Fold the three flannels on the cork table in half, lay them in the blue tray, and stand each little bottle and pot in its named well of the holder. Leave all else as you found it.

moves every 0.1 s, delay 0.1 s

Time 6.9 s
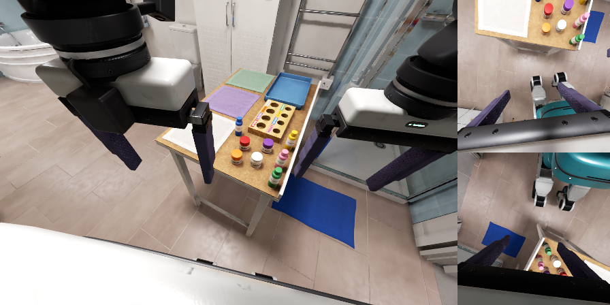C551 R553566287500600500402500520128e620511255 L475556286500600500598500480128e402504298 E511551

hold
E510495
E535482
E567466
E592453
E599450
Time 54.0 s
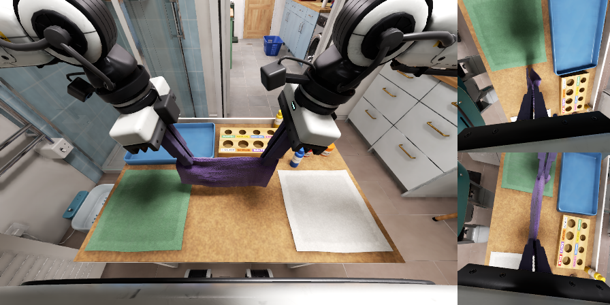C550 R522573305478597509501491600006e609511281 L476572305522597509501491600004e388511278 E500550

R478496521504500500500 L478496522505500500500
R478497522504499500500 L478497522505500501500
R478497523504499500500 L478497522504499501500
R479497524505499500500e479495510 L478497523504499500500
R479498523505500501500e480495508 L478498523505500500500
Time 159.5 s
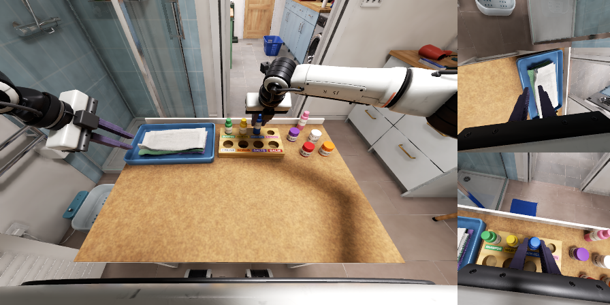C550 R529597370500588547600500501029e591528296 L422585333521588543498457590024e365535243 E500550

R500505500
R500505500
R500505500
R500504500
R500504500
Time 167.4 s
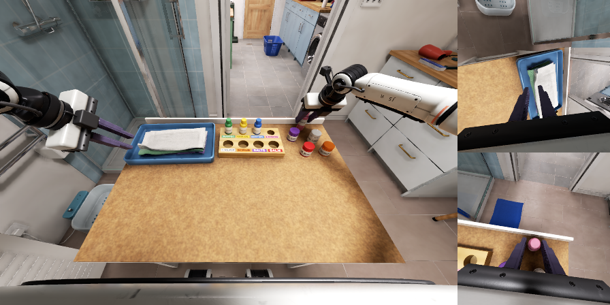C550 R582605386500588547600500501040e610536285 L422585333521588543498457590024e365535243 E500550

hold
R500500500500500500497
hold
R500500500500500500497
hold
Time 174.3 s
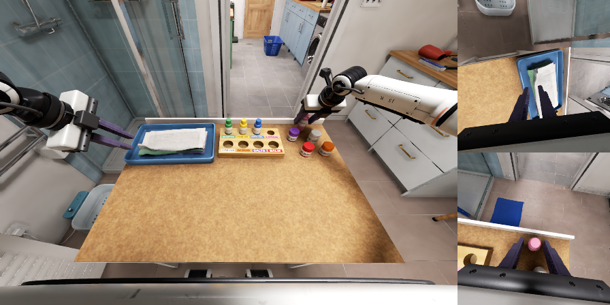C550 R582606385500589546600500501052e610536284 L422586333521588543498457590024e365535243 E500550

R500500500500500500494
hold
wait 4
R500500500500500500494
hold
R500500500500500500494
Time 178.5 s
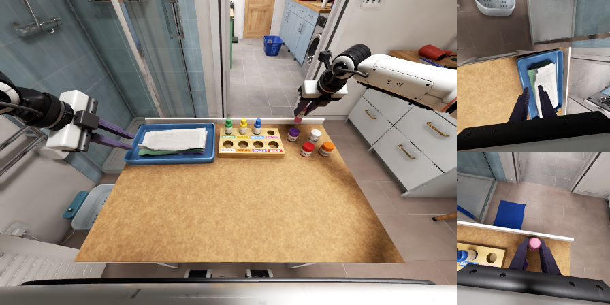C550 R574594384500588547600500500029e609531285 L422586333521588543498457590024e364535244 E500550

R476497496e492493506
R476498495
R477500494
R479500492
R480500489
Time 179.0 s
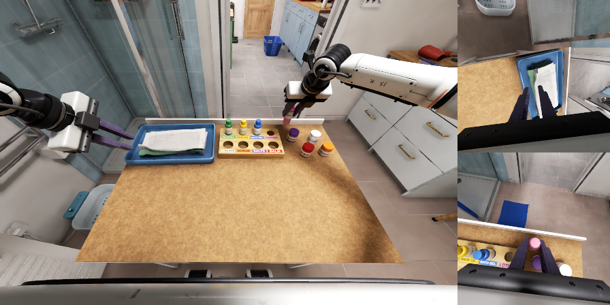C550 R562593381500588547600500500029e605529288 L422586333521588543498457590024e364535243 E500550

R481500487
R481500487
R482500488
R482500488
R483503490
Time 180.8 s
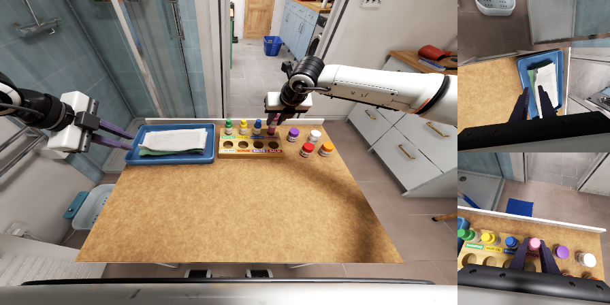C550 R545596371500588547600500500029e602530290 L422586333521588543498457590024e364535243 E500550

R500505500
R500505500
R500504500
R500504500
R500505500
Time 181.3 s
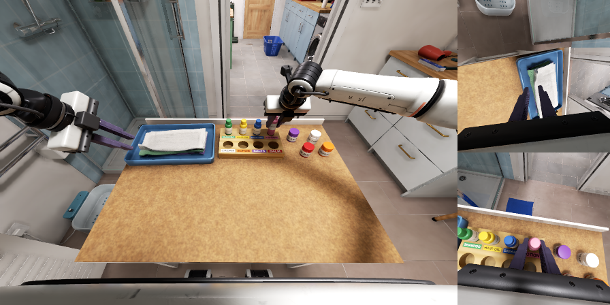C550 R545599370500588547600500500029e602531290 L422586333521588543498457590024e364535243 E500550

R500505500
R500504500
R500504500
R500505500
R500505500
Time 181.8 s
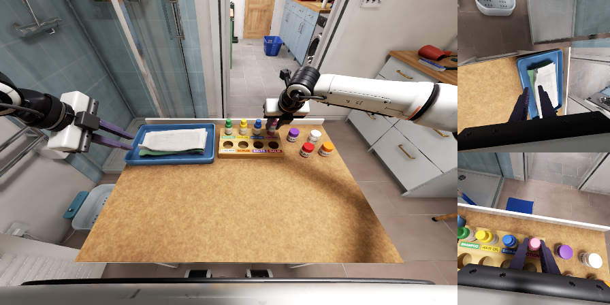C550 R545602370500588547600500500029e601532291 L422586333521588543498457590024e364535243 E500550

R500504500
R500504499
R500504499
R500505500
R500505500
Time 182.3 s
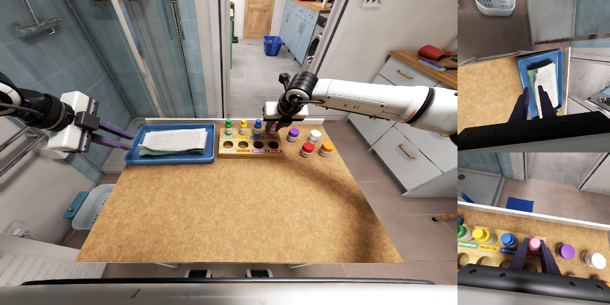C550 R545604370500588547600500500029e601534291 L422586333521588543498457590024e364535243 E500550

R500503500
R500503500
hold
hold
R500500500
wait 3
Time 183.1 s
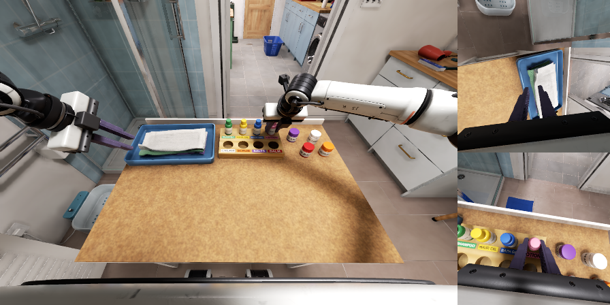C550 R545605370500588547600500500029e601534291 L422586333521588543498457590024e364535243 E500550

R500500500500500500515
hold
hold
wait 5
R500498499
R500494498
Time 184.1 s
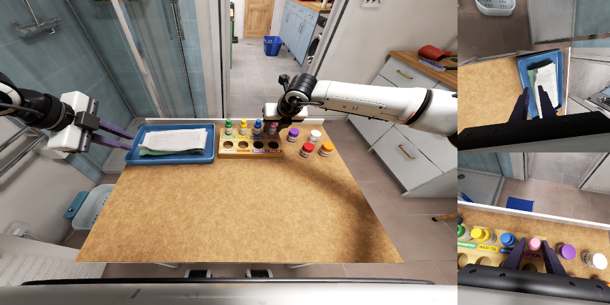C550 R545605370500588547600500500044e601534291 L422586333521588543498457590024e364535243 E500550

R500485496
R501477494
R502469491
R505466488500500500505
R510476489
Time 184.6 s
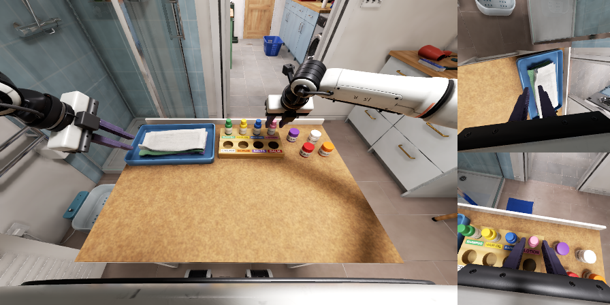C550 R545595367500588547600500500044e604530289 L422586333521588543498457590024e365535243 E500550

R518490492500500500512
R528497496
R537498498499500500506
R541499499
R541500500e520498479
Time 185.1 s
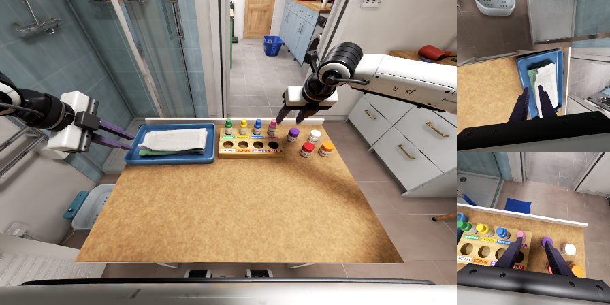C550 R558588364500588547600500501062e613528281 L422586333521588543498457590024e364535243 E500550

R538504500
R534506499
R532512498
R532516498
R529518499
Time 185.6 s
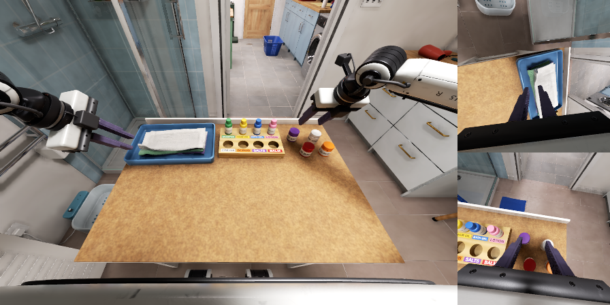C550 R578590363499588547600500501062e623529271 L422586333521588543498457590024e364535243 E500550

R524517499
R516512499
R509508499
R504504500
hold
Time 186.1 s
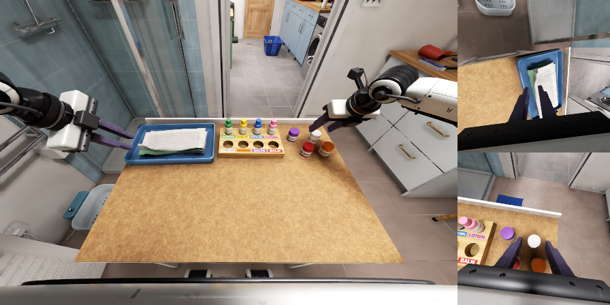C550 R589598362500588547600500501062e626532266 L422586333521588543498457590024e364535243 E500550

hold
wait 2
R500502501
R499505503
R499510505500499500500
R499513505
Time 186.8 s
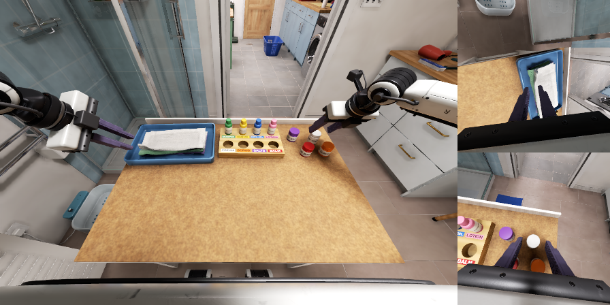C550 R590599363500588547600500500062e626532266 L422586333521588543498457590024e365535244 E500550

R499515504
R500516504
R500512502
R500507501
R500503500
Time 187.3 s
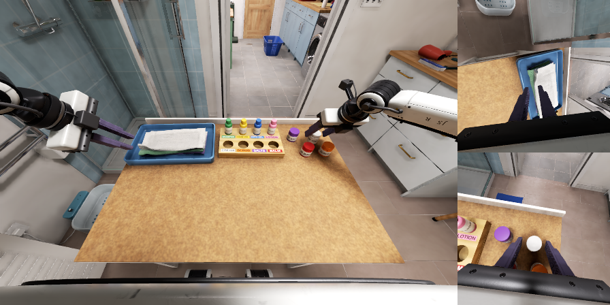C550 R589607365499588547600500501062e625535268 L422586333521588543498457590024e364535243 E500550

hold
hold
R500500500500500500494
hold
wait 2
R500500500500500500494
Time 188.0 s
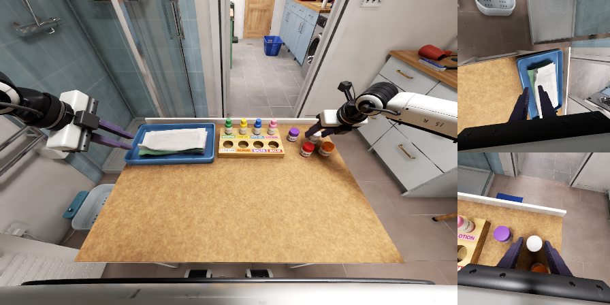C550 R589608365499588547600500501057e625535268 L422586333521588543498457590024e365535243 E500550

hold
R500500500500500500494
hold
R500500500500500500494
hold
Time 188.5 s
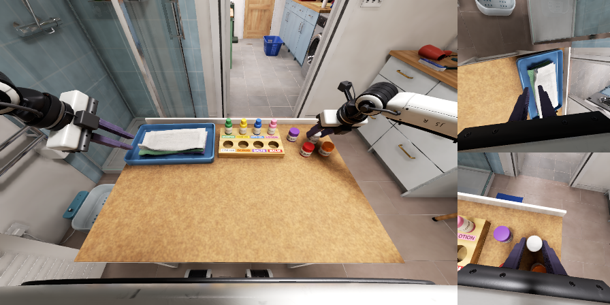C550 R589608365499588547600500501044e625535268 L422586333521588543498457590024e365535243 E500550

R500500500500500500494
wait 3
R500500500500500500494
hold
hold
R500500500500500500504
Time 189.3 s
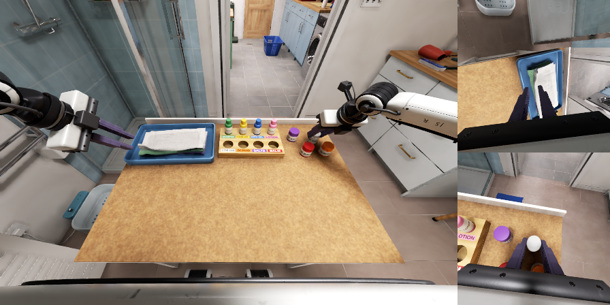C550 R589608365499588547600500501035e625535268 L422586333521588543498457590024e365535243 E500550

hold
R500500500500500500508
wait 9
R500497500
R500492500
R500485499501501500500
R500479498e503490498
R498474496
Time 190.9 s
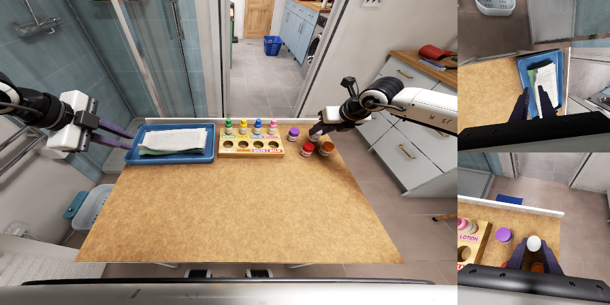C550 R589603365500588547600500500036e625534268 L422586333521588543498457590024e365535243 E500550

R494472494
R489479493
R485487492
R479494491
R474497490
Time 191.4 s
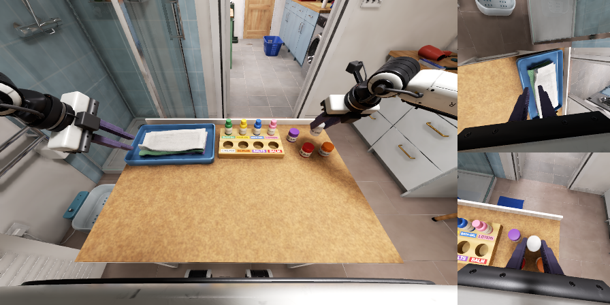C550 R584593361500588548600500500036e626530266 L422586333521588543498457590024e364535243 E500550

R471498490
R469499489
R469499490
R470499491e490496513
R470500493e488495514 Le500500499
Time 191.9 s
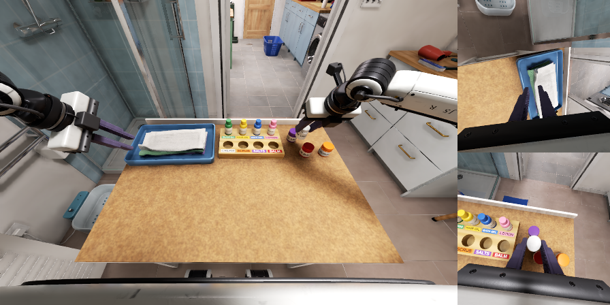C550 R569592356500588548600500500036e622530271 L422586333521588543498457590024e364535243 E500550

R470501494
R471501496
R471500498
R471501499
R471501499
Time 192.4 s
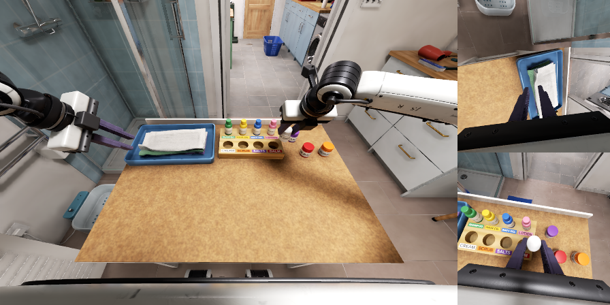C550 R551592353500588547600500500036e615529280 L422586333521588543498457590024e364535243 E500550

R470501499
R470501500
R471501500e477497516
R471501500e477497515
R470501500e477499514
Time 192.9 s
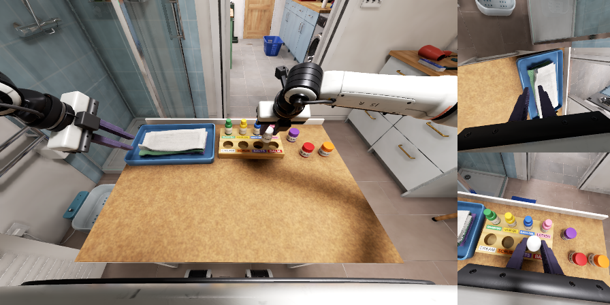C550 R534593353500588547600500500036e604528289 L422586333521588543498457590024e364535243 E500550

R470501500e476498513
R470500500e476500512
R470499501e473500512
R470500501
R471501501
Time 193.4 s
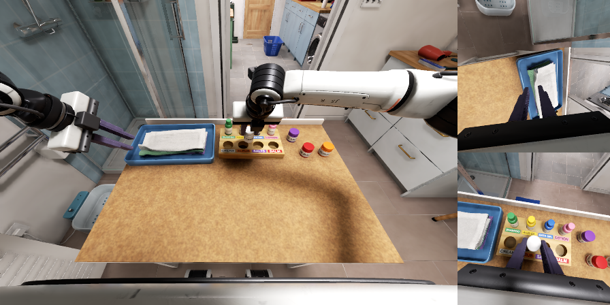C550 R517593353500588547600500500036e590528296 L422586333521588543498457590024e364535243 E500550

R471501501
R472501500
R476504500
R481507500
R487507500
